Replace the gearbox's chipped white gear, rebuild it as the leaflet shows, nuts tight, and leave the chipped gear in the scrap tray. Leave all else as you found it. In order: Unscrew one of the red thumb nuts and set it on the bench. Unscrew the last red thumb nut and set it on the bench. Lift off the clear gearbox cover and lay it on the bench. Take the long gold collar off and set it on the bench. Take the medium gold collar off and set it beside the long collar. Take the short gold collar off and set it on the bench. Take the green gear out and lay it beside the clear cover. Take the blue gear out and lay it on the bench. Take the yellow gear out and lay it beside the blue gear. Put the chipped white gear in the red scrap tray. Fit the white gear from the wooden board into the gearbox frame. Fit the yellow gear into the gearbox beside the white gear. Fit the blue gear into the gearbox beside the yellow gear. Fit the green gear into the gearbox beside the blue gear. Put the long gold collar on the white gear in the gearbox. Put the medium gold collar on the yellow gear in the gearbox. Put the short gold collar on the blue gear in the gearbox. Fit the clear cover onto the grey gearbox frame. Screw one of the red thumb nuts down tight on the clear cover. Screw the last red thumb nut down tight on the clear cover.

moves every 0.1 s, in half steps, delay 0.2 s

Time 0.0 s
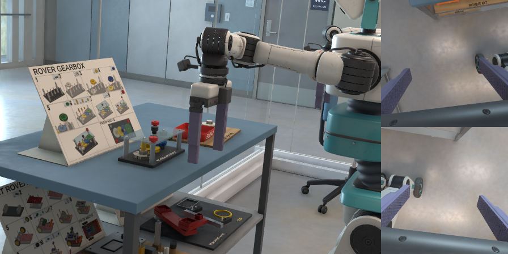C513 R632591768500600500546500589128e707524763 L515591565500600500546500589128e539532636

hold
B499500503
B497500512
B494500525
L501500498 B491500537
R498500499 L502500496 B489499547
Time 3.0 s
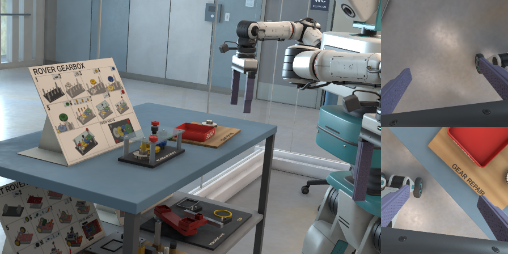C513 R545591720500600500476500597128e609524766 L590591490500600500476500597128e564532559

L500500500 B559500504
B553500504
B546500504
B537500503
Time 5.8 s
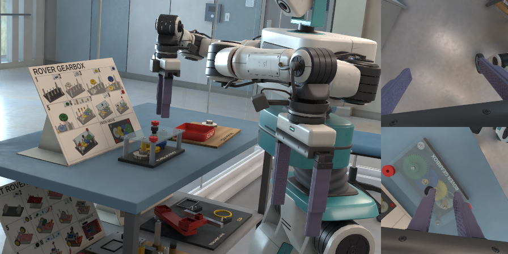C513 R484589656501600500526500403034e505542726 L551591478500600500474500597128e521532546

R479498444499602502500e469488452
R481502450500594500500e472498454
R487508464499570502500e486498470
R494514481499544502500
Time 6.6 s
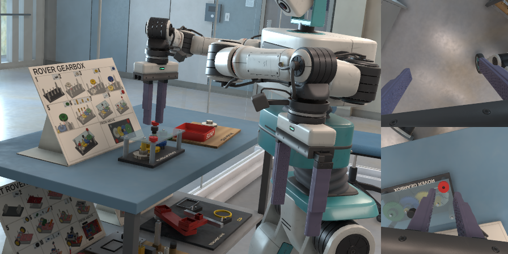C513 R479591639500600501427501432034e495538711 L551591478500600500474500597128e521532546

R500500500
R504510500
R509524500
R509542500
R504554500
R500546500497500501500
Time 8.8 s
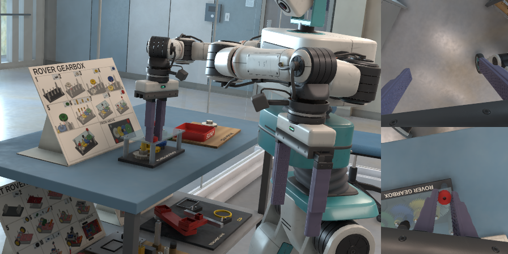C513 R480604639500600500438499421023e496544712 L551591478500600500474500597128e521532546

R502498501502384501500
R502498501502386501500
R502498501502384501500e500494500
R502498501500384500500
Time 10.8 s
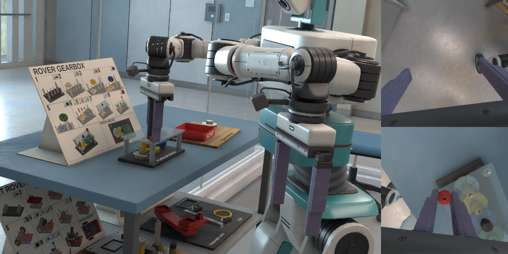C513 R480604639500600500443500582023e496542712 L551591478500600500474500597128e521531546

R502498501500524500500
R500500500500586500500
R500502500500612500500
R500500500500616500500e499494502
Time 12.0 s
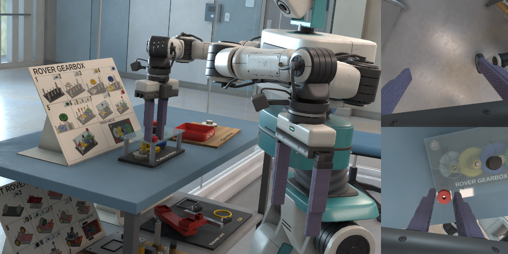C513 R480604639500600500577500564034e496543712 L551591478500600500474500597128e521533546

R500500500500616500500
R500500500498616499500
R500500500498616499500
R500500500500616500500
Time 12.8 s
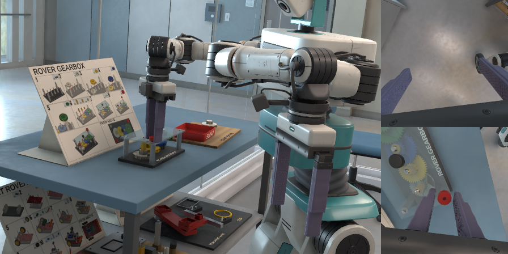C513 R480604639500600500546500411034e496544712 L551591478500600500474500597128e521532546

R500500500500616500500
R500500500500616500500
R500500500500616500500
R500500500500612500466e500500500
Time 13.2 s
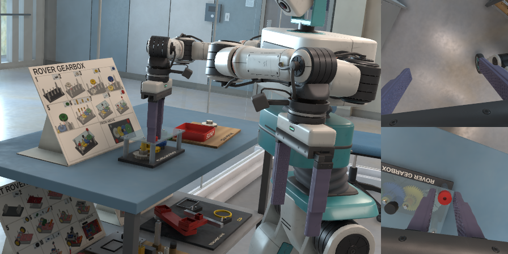C513 R480604639500600500460500408034e496544712 L551591478500600500474500597128e521532546

R500500500500584500500
R500500500500544500500
R500500500500476500500
R502500501501414498500
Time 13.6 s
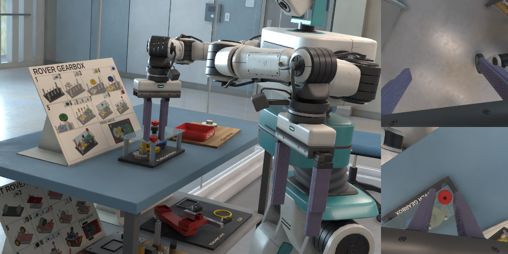C513 R480603639499600500407499463034e496545712 L551591478500600500474500597128e521532546

R502500501501388498500
R502500501502384501500
R502500501502384501500e499490502
R502500501500384500500
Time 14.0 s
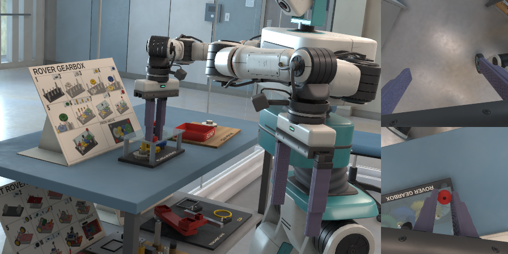C513 R480603639500600499434499425024e496545712 L551591478500600500474500597128e521532546

R502500501501384498500
R502500501502382501500
R502500501502382501500
R502500501502384501500
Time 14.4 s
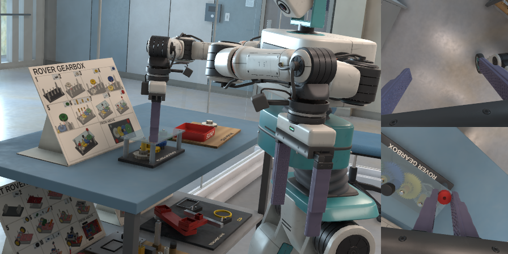C513 R480603639500600499517499401024e496544712 L551591478500600500474500597128e521532546

R502500501502384501500
R502500501502384501500e500496500
R502500501500384500500
R502500501500384500500
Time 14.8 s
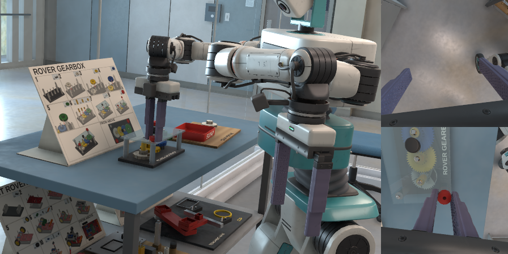C513 R480603639500600499588500452024e496544712 L551591478500600500474500597128e521532546

R502500501502384501500
R502500501502382501500
R502500501500382500500e500494500
R502500501500384500500
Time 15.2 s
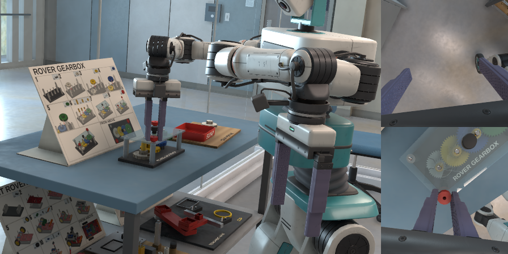C513 R480603639500600500593500537024e496544712 L551591478500600500474500597128e521532546

R502500501500384500500
R502500501500384500500
R502500501500384500500
R502500501502382501500
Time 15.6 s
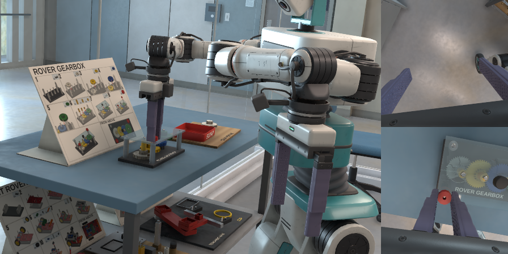C513 R480603639500600499529501596024e496543712 L551591478500600500474500597128e521532546

R502500501502382501500
R502500501502388501510e499490502
R502500501502416501500
R502500501502448501500
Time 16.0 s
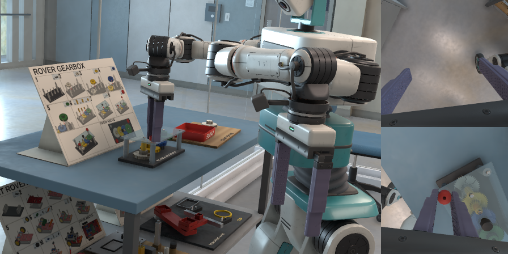C513 R480603639500600499443500582024e496543712 L551591478500600500474500597128e521532546

R502500501500474500500
hold
hold
hold
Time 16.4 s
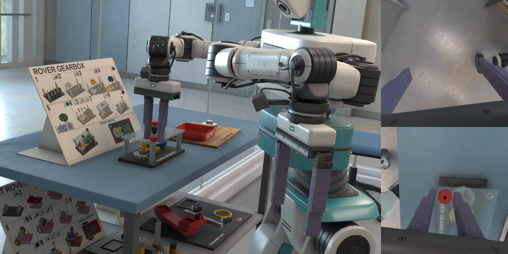C513 R480603639500600499413500549034e496542713 L551591478500600500474500597128e521533546

hold
R500500500500550500500
R500500500500600500500
R500500500500616500500
R500500500500616500500
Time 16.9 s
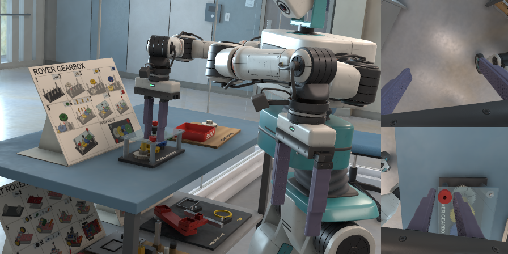C513 R480603639500600499421500562034e496542713 L551591478500600500474500597128e521533546

R500500500500616500500
R500500500500616500500
R500500500498616499500
R500500500498616499500e502498501
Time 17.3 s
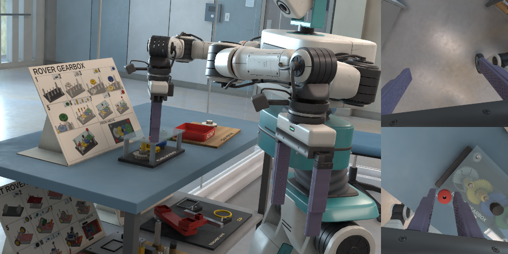C513 R480603639499600500498500600034e496543712 L551591478500600500474500597128e521533546

R500500500500616500500
R500502500500616500500
R500502500498616499500
R498498499498616499500e500498500
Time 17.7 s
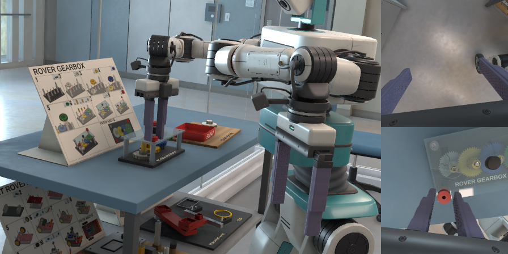C513 R480603639500600500576500564034e496543712 L551590478500600500474500597128e521531546

R500498500500616500500
R500500500500618500500
R500500500500616500500
R500500500500616500500e499494502
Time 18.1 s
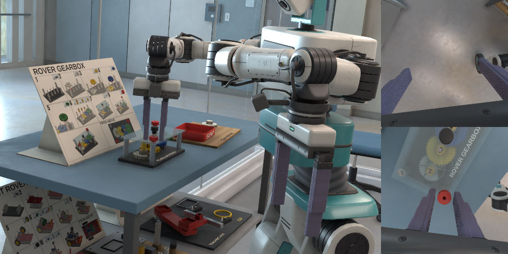C513 R480603639500600500598500481034e496543712 L551591478500600500474500597128e521532546

R500500500500616500500
R500498500500616500500
R500498500500616500500
R500502500500616500500
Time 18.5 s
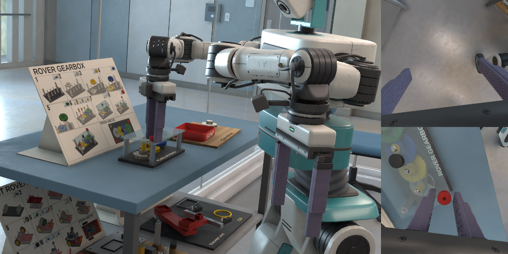C513 R480604639500600500547500412034e496543712 L551591478500600500474500597128e521533546

R500502500500616500500
R500500500500616500500
R500500500500618500500
R500500500500612500466
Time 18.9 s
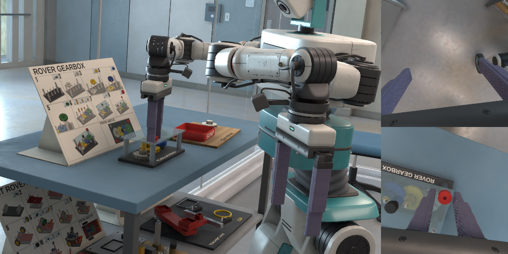C513 R480603639500600500460500408034e496544712 L551591478500600500474500597128e521533546

R500500500500584500500
R500500500500544500500
R500500500500476500500
R500500500500414500500e500490500
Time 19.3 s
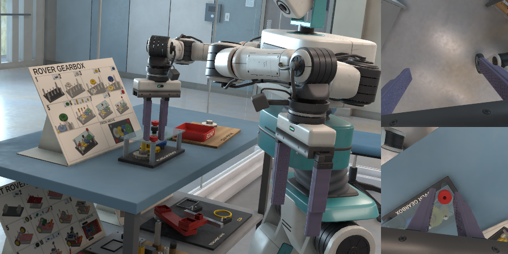C513 R480603639500600500407500464034e496545712 L551591478500600500474500597128e521533546

R502500501500388500500
R502500501500384500500
R502500501500384500500
R502500501500384500500
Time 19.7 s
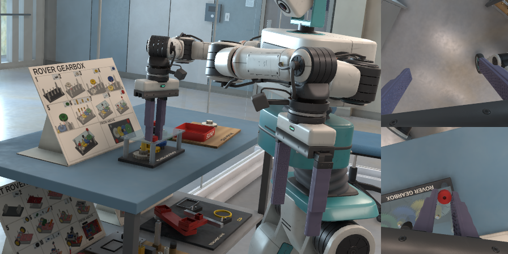C513 R480603639500600500434499425025e496544712 L551591478500600500474500597128e521532546

R502500501500382500500
R502500501502382501500
R502500501502384501500
R502500501500384500500e500492500
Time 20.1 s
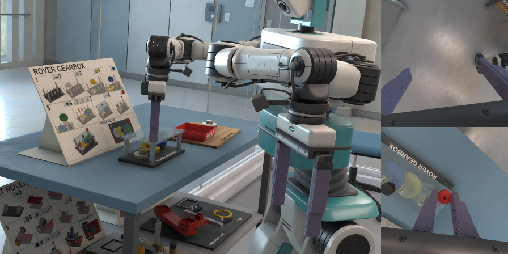C513 R480603639500600499517499402025e496544712 L551591478500600500474500597128e521532546

R502500501500384500500
R502500501502384501500
R502500501502384501500
R502500501500382500500
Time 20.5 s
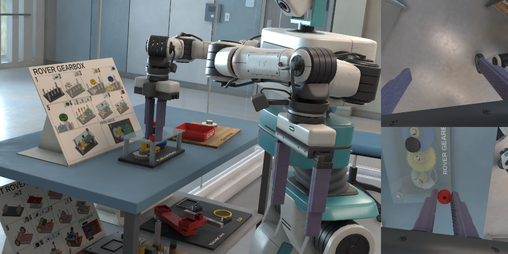C513 R480603639500600499587500452025e496543712 L551591478500600500474500597128e521532546

R502500501500382500500
R502500501500384500500
R502500501500384500500
R502500501500384500500e501494503
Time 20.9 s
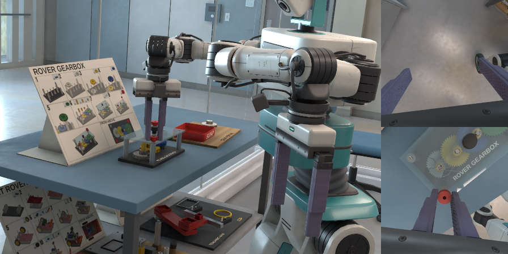C513 R480603639500600500592500538025e496543712 L551591478500600500474500597128e521532546

R502500501500384500500
R500500500499384502500
R500500500499384502500
R500500500500382500500
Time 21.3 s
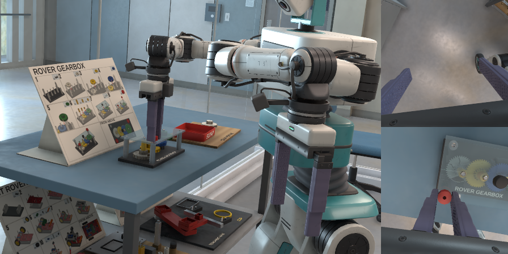C513 R480603639500600500529500596025e496543712 L551591478500600500474500597128e521532546

R500500500500382500500
R500500500500390500510
R500500500500416500500
R500500500500454500500
